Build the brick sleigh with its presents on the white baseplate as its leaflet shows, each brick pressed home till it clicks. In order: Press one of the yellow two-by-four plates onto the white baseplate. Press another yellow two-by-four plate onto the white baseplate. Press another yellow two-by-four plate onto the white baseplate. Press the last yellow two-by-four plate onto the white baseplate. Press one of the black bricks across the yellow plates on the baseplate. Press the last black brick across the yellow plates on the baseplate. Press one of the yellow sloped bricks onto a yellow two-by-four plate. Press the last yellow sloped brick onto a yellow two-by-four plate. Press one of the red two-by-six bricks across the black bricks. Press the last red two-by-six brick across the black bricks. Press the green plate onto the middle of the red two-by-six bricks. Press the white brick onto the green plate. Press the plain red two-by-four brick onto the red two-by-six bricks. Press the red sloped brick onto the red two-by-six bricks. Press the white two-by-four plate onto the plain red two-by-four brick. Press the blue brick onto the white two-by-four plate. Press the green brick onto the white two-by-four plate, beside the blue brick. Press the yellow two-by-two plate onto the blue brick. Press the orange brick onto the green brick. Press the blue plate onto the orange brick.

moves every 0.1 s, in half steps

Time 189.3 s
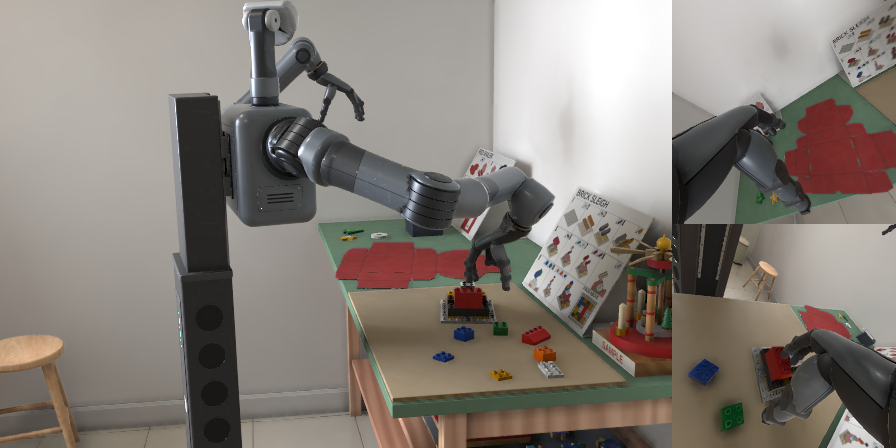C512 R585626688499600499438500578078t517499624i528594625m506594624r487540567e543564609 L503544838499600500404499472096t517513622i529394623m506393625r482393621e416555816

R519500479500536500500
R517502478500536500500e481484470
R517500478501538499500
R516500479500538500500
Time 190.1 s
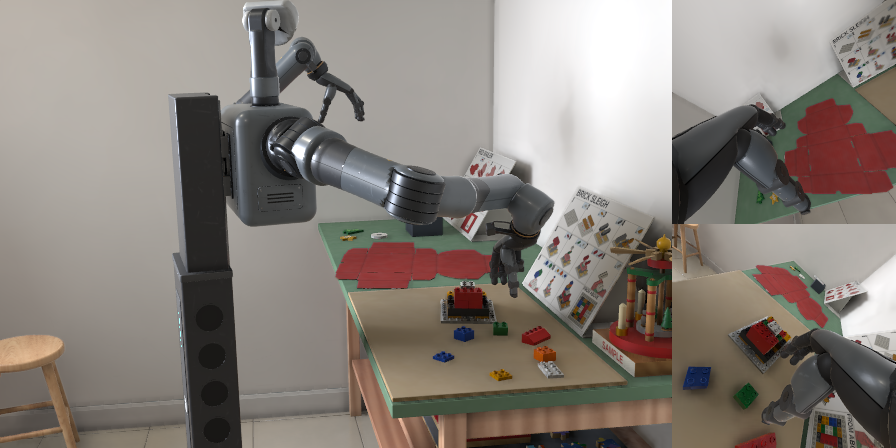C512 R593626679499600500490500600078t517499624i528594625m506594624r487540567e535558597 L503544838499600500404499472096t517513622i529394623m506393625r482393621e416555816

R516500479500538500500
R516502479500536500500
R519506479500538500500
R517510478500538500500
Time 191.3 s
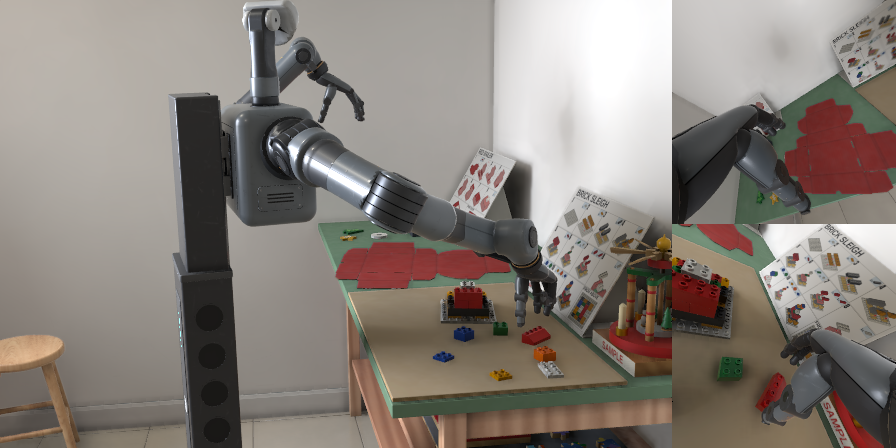C512 R604640665499600500567501574078t517499624i528594625m506594624r487540567e526561590 L503544838499600500404499472096t517513622i529394623m506393625r482393621e416555816

R507516490499516499500
R504510493499510499500
hold
hold
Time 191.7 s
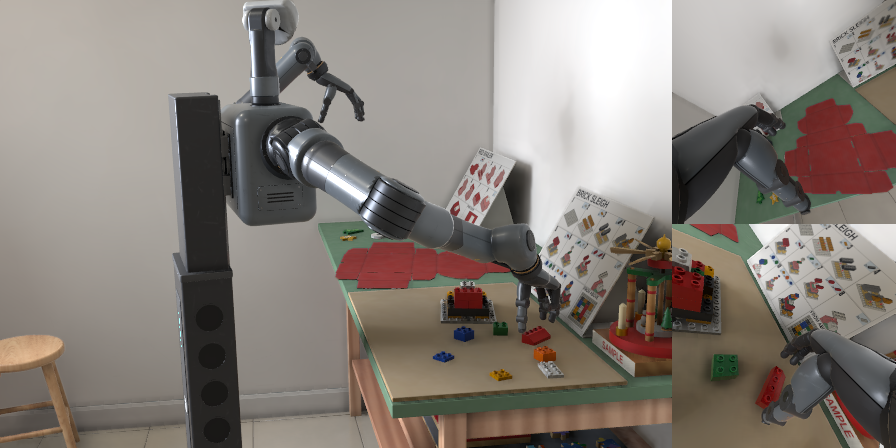C512 R605642664499600499573501568078t517499624i528594625m506594624r487540567e525563591 L503544838499600500404499472096t517513622i529394623m506393625r482393621e416555816

R500500500
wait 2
R500506497
R500512494
R500522497
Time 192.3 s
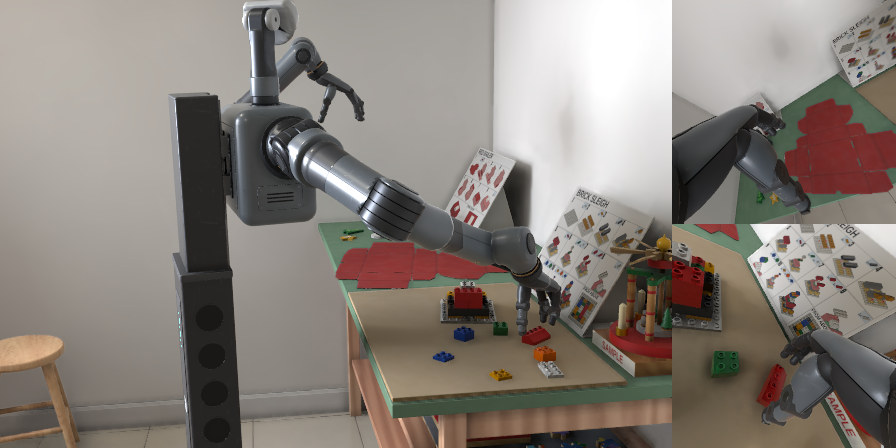C512 R605644663499600499573501568078t517499624i528594625m506594624r487540567e525564591 L503544838499600500404499472096t517513622i529394623m506393625r482393621e416555816

R500528500i500496500m500497500
R500526500t500502499i499494500m500495500
R500518500i499494500m500495500
Rt500503499i499494500m500495500
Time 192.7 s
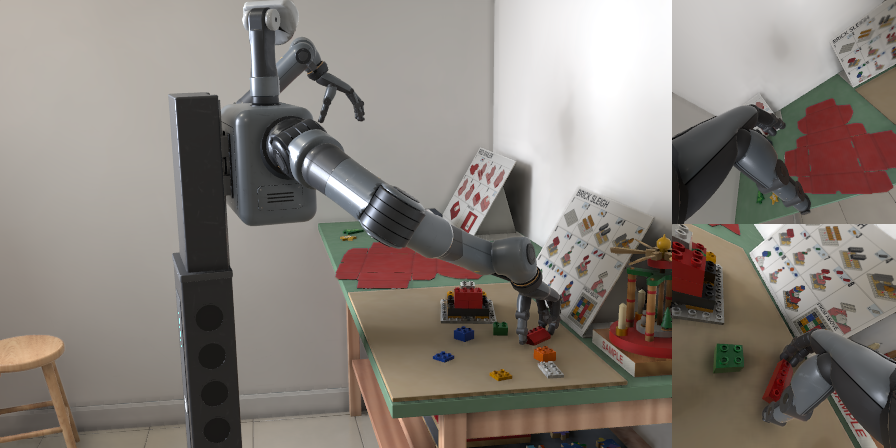C512 R605649663499600499573501568070t517501623i527588625m506589624r487540567e525567592 L503544838499600500404499472096t517513622i529394623m506393625r482393621e416555816

Rt500505500i499494500m500495500
Rt500506500i499495500m500495500
Rt500506500i499495500m500495500
Rt500501500i500499500m500495500
Rt500502500m500499500
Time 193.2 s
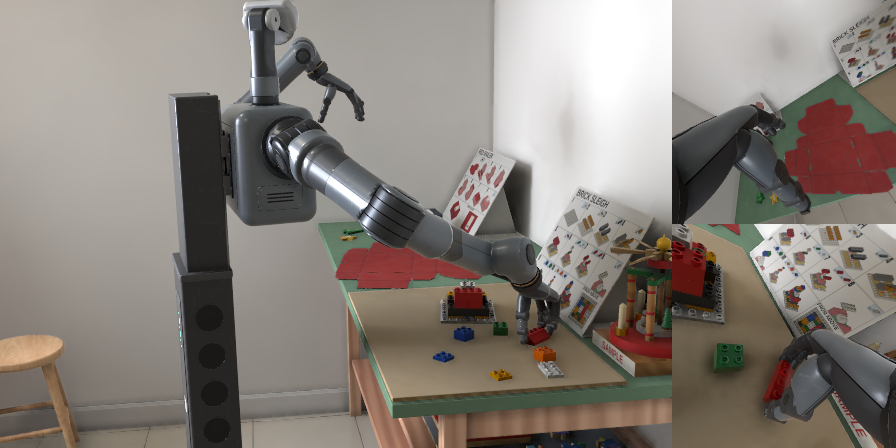C512 R605649663499600499573501568061t517505623i527583625m506583625r487540567e525567592 L503544838499600500404499472096t517513622i529394623m506393625r482393621e416555816

Rt501518500i499492500m500494499r500500499
Rt502535495i499484498m500486497r500500497
Rt504546489i498478496m500479494
R500496500t504544489i498477496r500500497
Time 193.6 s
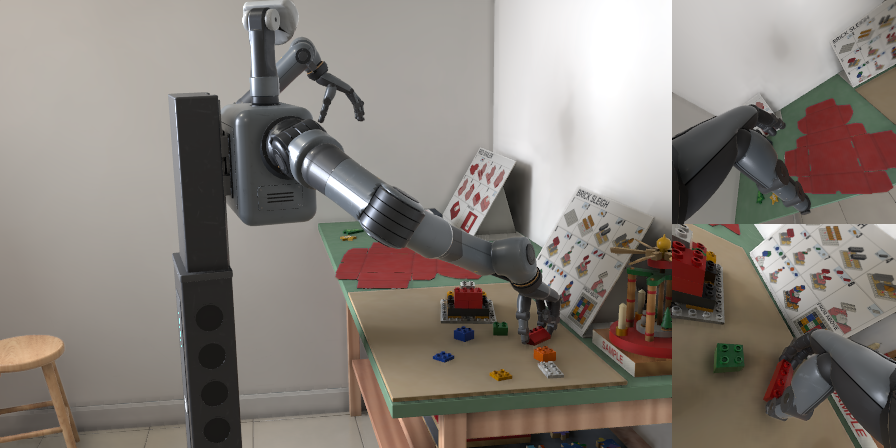C512 R605649663499600499573501568057t516509624i527582625m506583624r487540564e525567592 L503544838499600500404499472096t517513622i529394623m506393625r482393621e416555816

R500492500t505544489i498476496m500477494r500500497
R500482500r500500497
R497474503500502500500r500500497
R490464520500508500500
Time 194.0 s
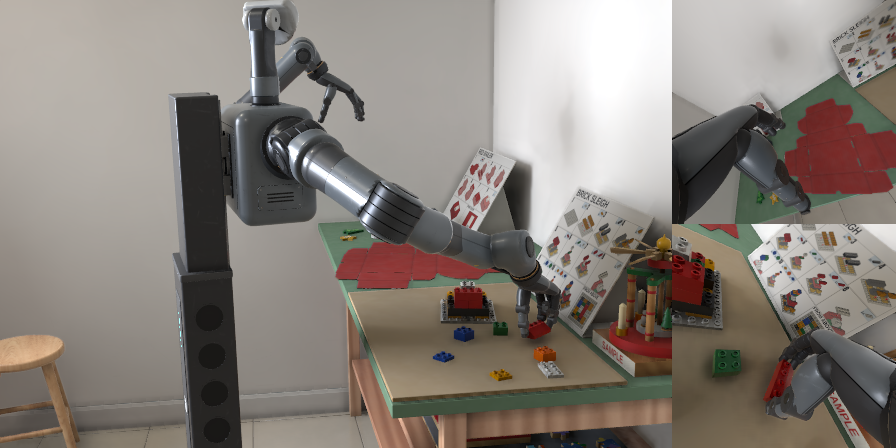C512 R604643665499600499575501566057t516509624i527582625m506583624r487540560e525565591 L503544838499600500404499472096t517513622i529394623m506393625r482393621e416555816

R479456538501518501500m500478494r500501497
R469450558500526500500
R463446574500532500500
R460446580500536500500r500501499
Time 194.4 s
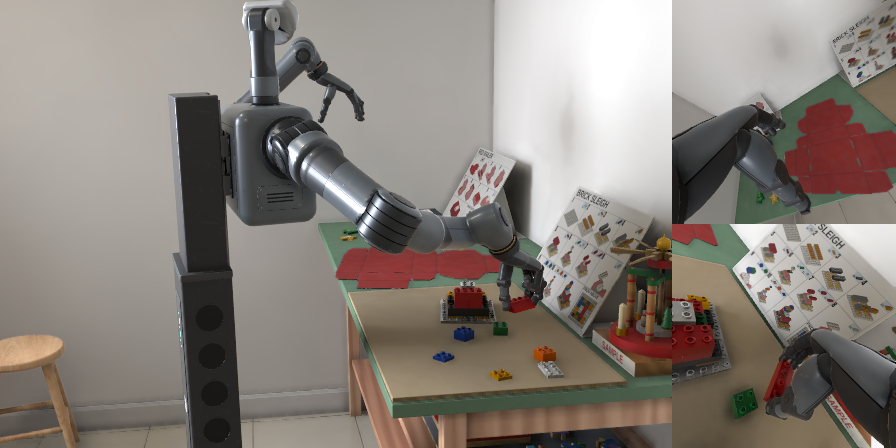C512 R597633678499600500587501550057t516509624i527582625m506583624r487541558e524570592 L503544838499600500404499472096t517513622i529394623m506393625r482393621e416555816

R459452582500538500500e522542538
R459460582500538500500
R459470582500536500500
R459482582500536500500
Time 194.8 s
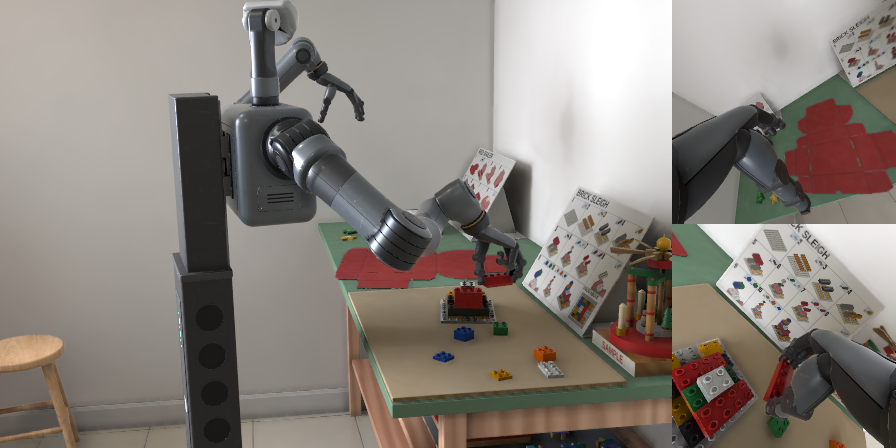C512 R588625696500600500597500524057t516509624i527582625m506583624r487542557e529580603 L503544838499600500404499472096t517513622i529394623m506393625r482393621e416555816

R459490582500536500500
R462496579499536501500
R463500574499534501500
R466502561500528500500
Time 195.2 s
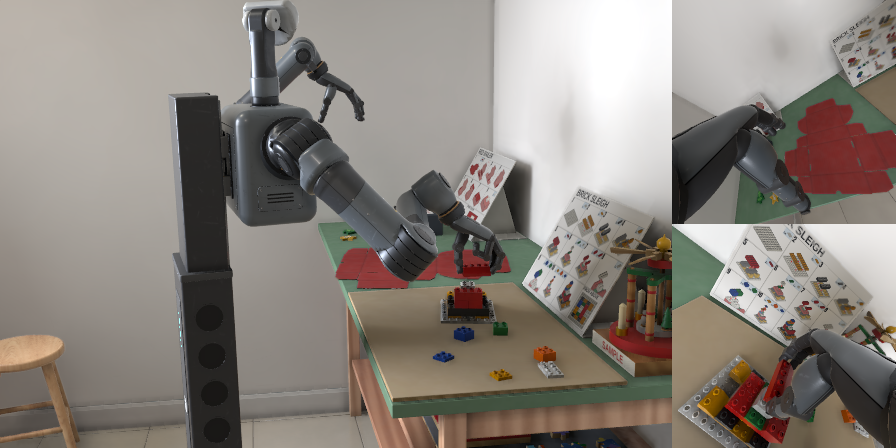C512 R580624713500600500600500498057t516509624i527582625m506583624r487542557e534591623 L503544838499600500404499472096t517513622i529394623m506393625r482393621e416555816

R473504548500522500500e510516563
R483510531500514500500
R491514519500508500500
hold
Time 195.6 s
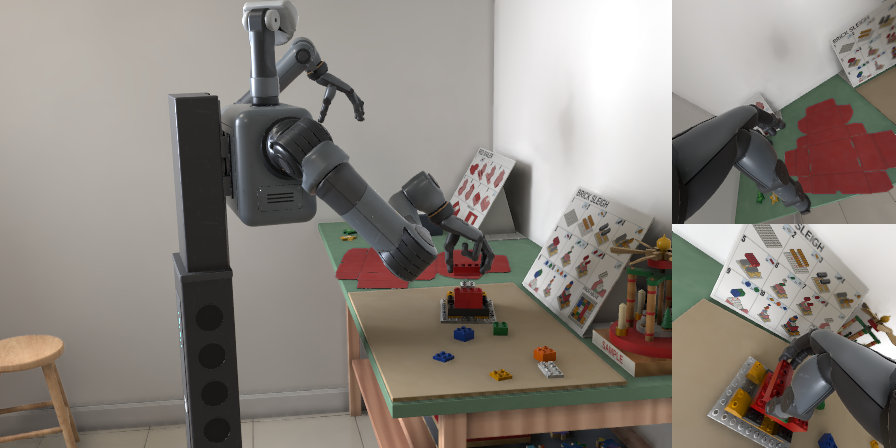C512 R576626719500600500599500488057t516509624i527582625m506583624r487542557e535594633 L503544838499600500404499472096t517513622i529394623m506393625r482393621e416555816

hold
R500500500t506545488r500501499
hold
hold
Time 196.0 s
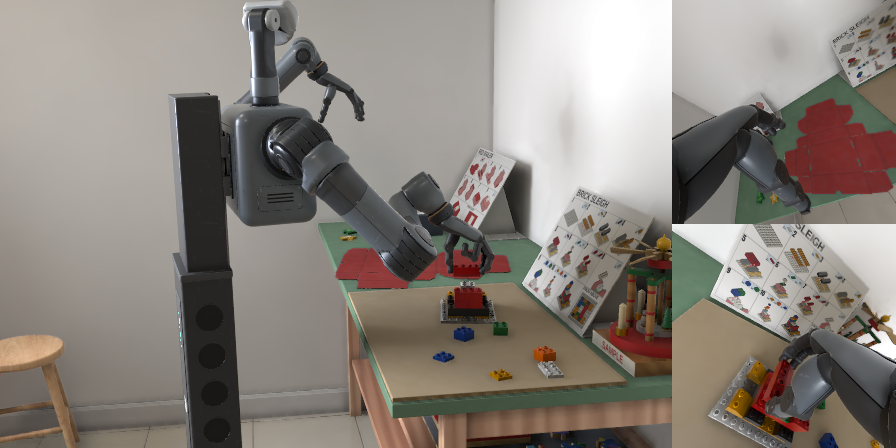C512 R576626719500600500599500488057t517509624i527582625m506583624r486543556e535594634 L503544838499600500404499472096t517513622i529394623m506393625r482393621e416555816

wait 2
R500502497
R500504494
R501512496
R501518499
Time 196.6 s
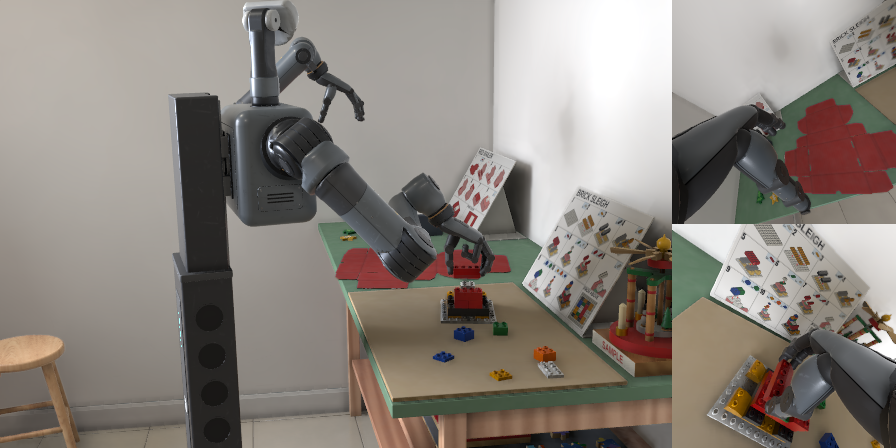C512 R576628718500600500599500488057t517509624i527582625m506583624r486543556e535594633 L503544838499600500404499472096t517513622i529394623m506393625r482393621e416555816

R500520500
R499520499
R500520497
R500518497503500500500
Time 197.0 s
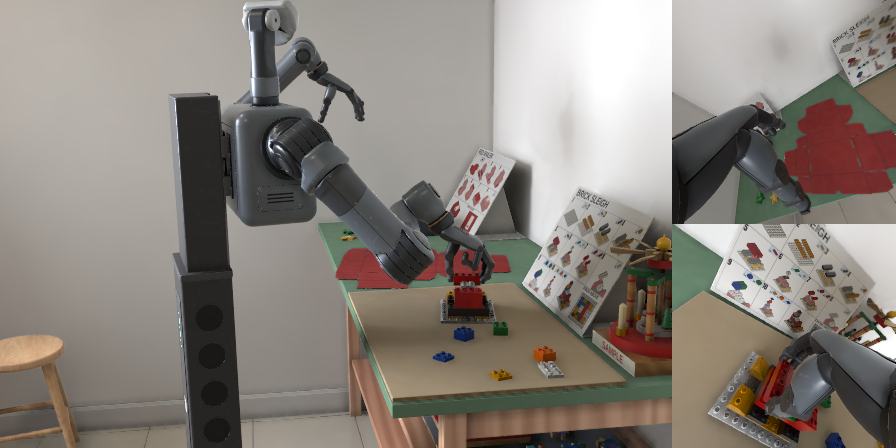C512 R576632718500600500599500488057t517509624i527582625m506583624r486543556e533595632 L503544838499600500404499472096t517513622i529394623m506393625r482393621e416555816

R500514497
R503510497
R503508497
R501506499
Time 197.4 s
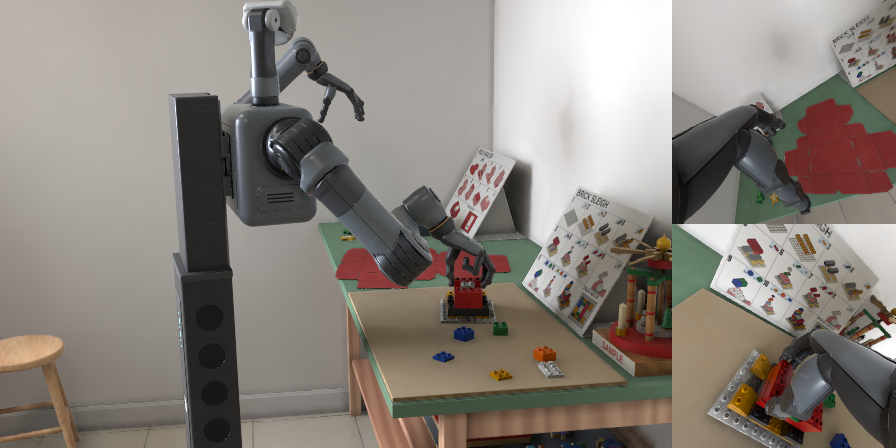C512 R577635718500600501599500488057t517509624i527582625m506583624r486543556e532596631 L503544838499600500404499472096t517513622i529394623m506393625r482393621e416555816

R500506500
hold
hold
hold
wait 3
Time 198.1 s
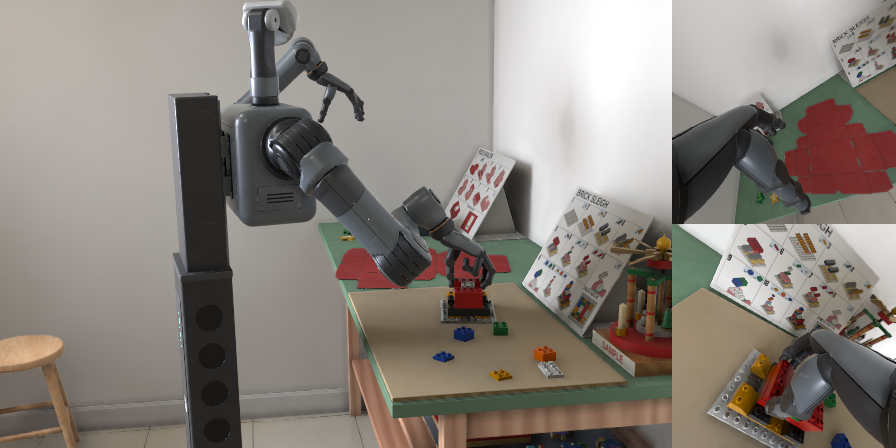C512 R577635718500600501599500488057t517509624i527582625m506583624r486543556e532596632 L503544838499600500404499472096t517513622i529394623m506393625r482393621e416555816

R500510500
R500516500
R500524500
R500530500
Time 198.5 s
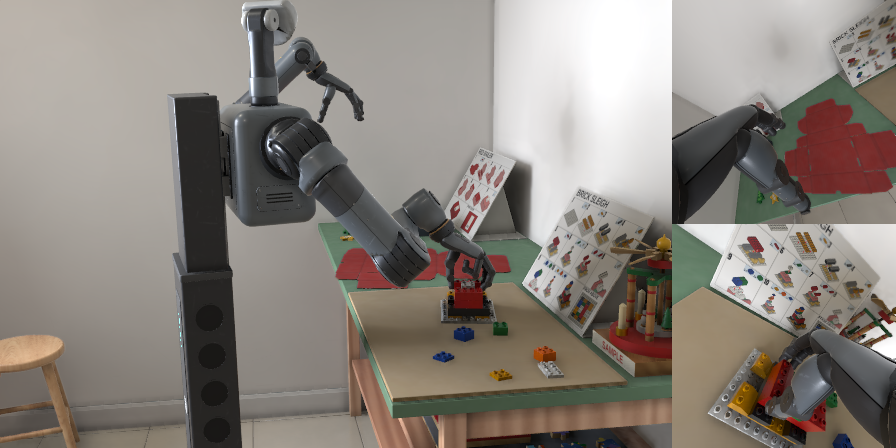C512 R577636718501600501599500488057t516509624i527582625m506582624r486543556e532596632 L503543838499600500404499472096t517513622i529394623m506393625r482393621e416555816

R500530500499500501500t504545488
R500534500
R500536500
hold
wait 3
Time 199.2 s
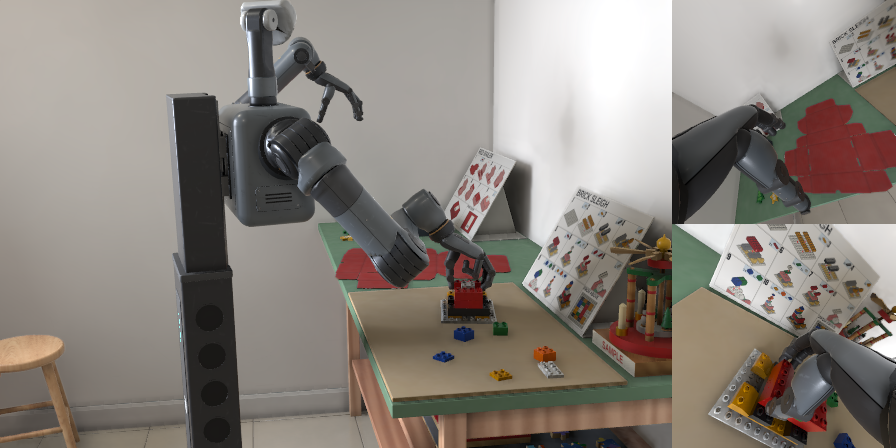C512 R577636718501600502599499487057t516509623i527582625m506582624r486543556e532596632 L502543837500600500404500472096t517513622i529394623m506393625r482393621e416555816

R500522500t502524497i499488499m500489498
R499512499t501500500i500499500m500499500e503496497
R500506500t500499500i500501500m500501500
R500500500t500499500i500501500m500501500
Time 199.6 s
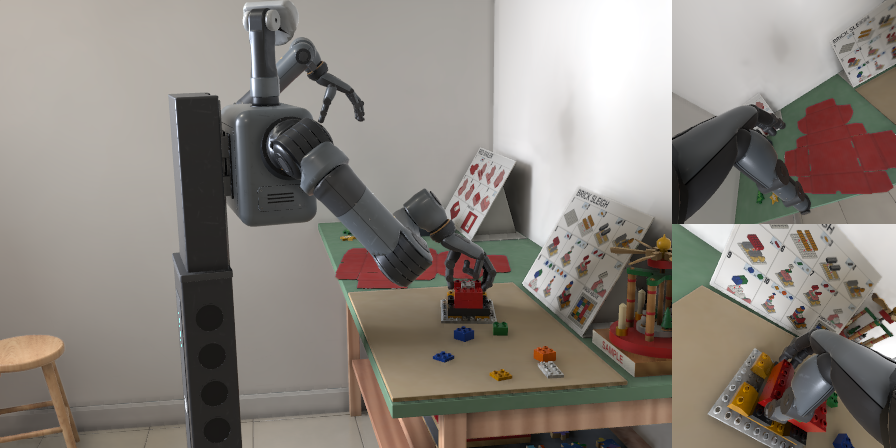C512 R577637718500600501599500487061t516505623i527583625m506584624r486543556e533596632 L504544838499600500404499472096t517513622i529394623m506393625r482393621e416555816

R497496500t500499500i500502500m500502500
R497494500t500499500i500503500m500503500
R499490499t500493500i501509500m500508500r500498504 L500500500
R501484499t501493500i501510500m500510500r500497506
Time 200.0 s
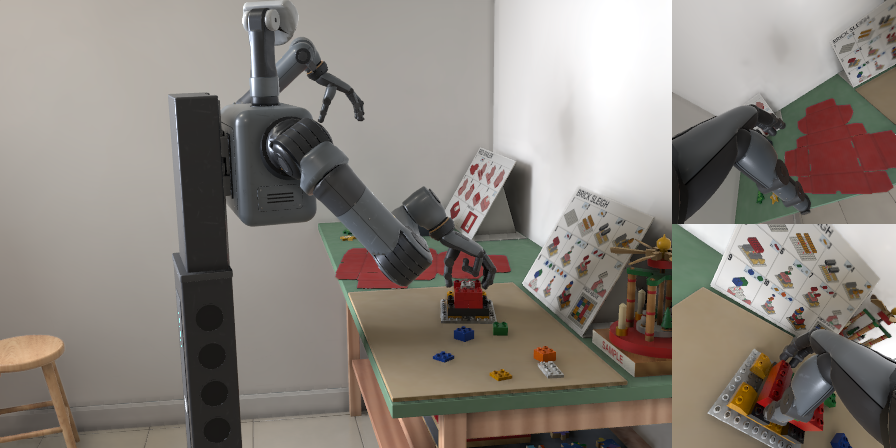C512 R577635718500600501599500488072t516501623i528590625m506590624r487542559e533596632 L503544838499600500404499472096t517513622i529394623m506393625r482393621e416555816

R501476499t501496500i501506500m500506500r500498507
R500472500t501500500i500501500m500501500r500499506
R500476500r500500504
R500484500
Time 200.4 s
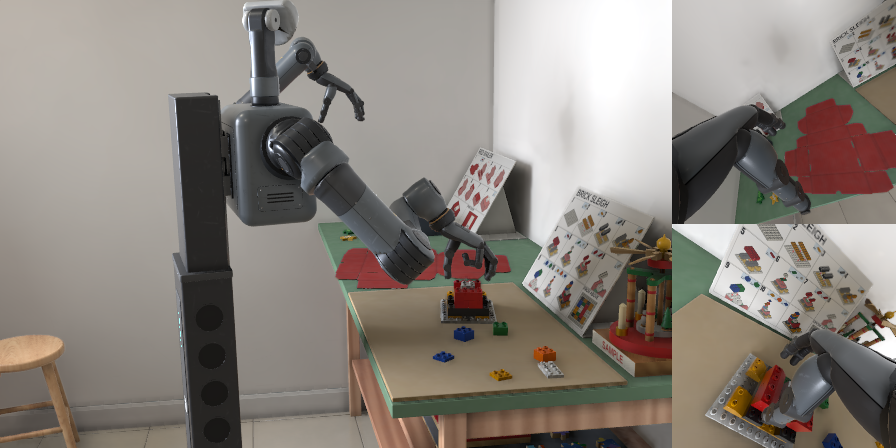C512 R577629717500600501599500488077t517500623i528593625m506593624r487540566e533595632 L503544838499600500404499472096t517513622i529394623m506393625r482393621e416555816

Rr500500501
Rt500501500
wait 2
Rm500499500
Rt500497500i500503500m500488499
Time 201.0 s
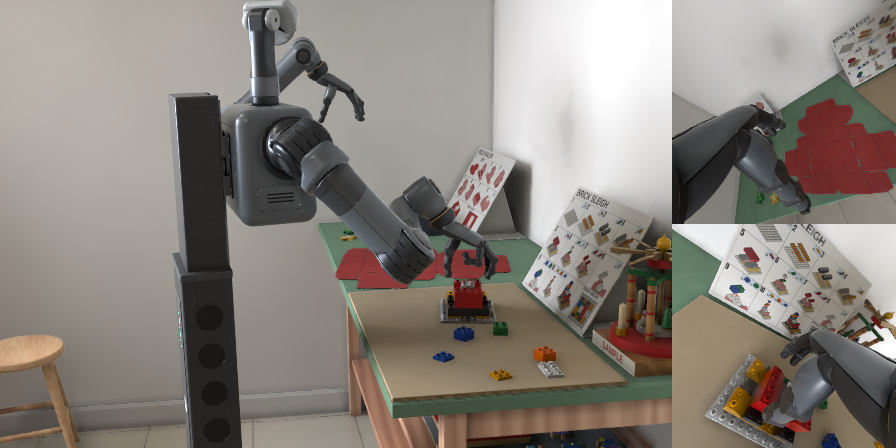C512 R577629718500600500599500488076t517500623i528593625m506592624r487540566e534595632 L503544838499600500404499472096t517513622i529394623m506393625r482393621e416555816

Rt500492500i501508500m500463482
Rt500489499i501510499m500457464
Rt500490499i501508499m500469459
hold
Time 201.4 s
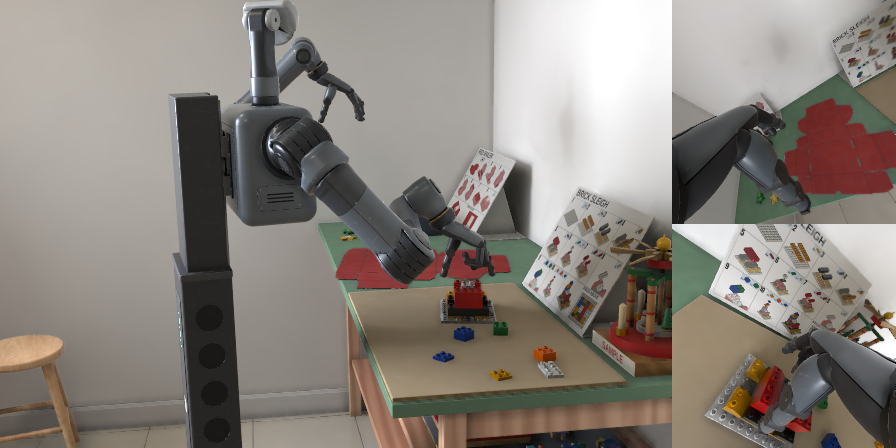C512 R577629718500600501599500488071t517488622i529605624m506546584r487540566e534595632 L504544838499600500404499472096t517513622i529394623m506393625r482393621e416555816

hold
Rm500499494
hold
R501500493m500500497
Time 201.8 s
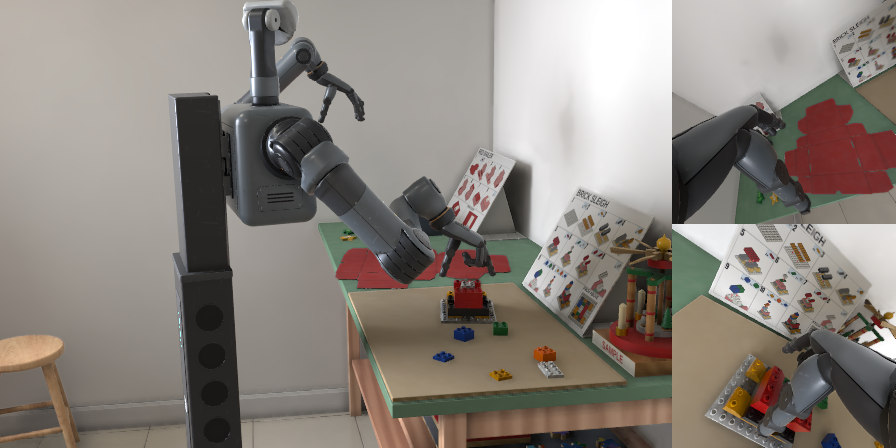C512 R577629717500600501599500488071t517487622i529605624m506544576r487540566e534595632 L503544838499600500404499472096t517513622i529394623m506393625r482393621e416555816

R504500477
R512500451t500505502i499495502e493490454
R520500424499500499500t500511502i499489501e488482430
R525498407t500511502i499489501e478476416
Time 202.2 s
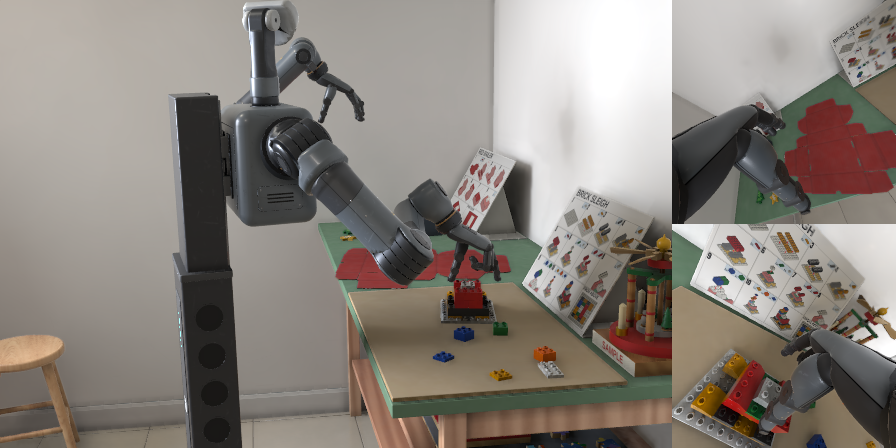C512 R580629705500600500599500488061t517493623i528596625m506544575r487540566e532593623 L503544838499600500404499472096t517513622i529394623m506393625r482393621e416555816

R526500399t500511501i499489498e471472412
R526500399500498497500i499489492e466466413
R526500399i499488486e463460418
R526498399t500501498i499489486e463454424
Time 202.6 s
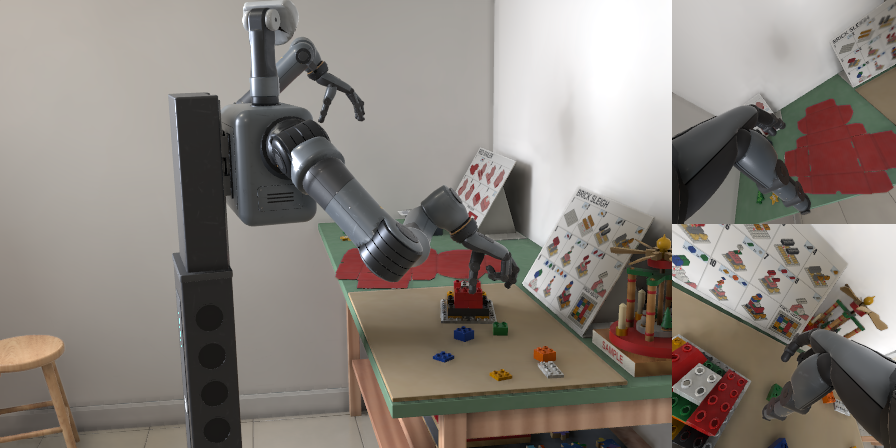C512 R586629683501600500599499489042t517503625i527580614m506544575r487540566e525585604 L504544838499600500404499472096t517513622i529394623m506393625r482393621e416555816

R526500399499500499500t500501495i500497493e462450428
R526500399t500506491i500497497
R526500402t500512484
R526500399499500499500t500511487
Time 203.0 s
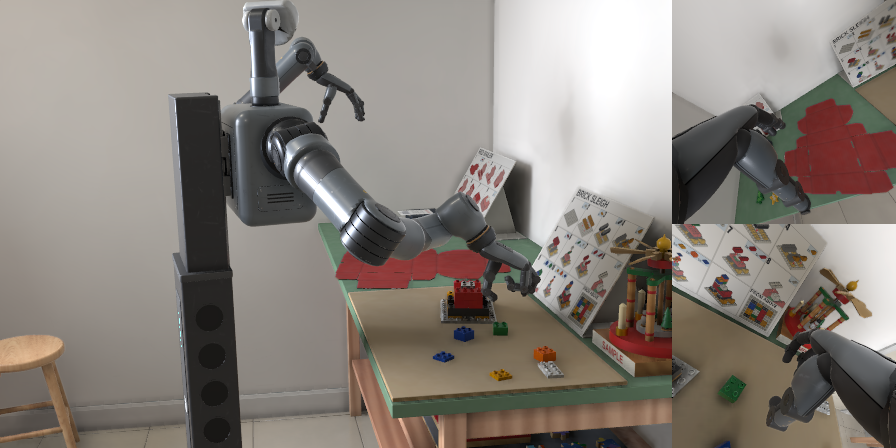C512 R592629661502600500599498489030t517513612i527576609m506544575r487540566e516574589 L504544838499600500404499472096t517513622i529394623m506393625r482393621e416555816

R526500399t500505501i499494499m500500499r500500499e465436455
R527502401500498497500t500498501i500500501r500500501e468432461
R526510402t500500499i500499500r500500501e469442469
R523524408t501510494i500493497m500500498r500500499e475460480
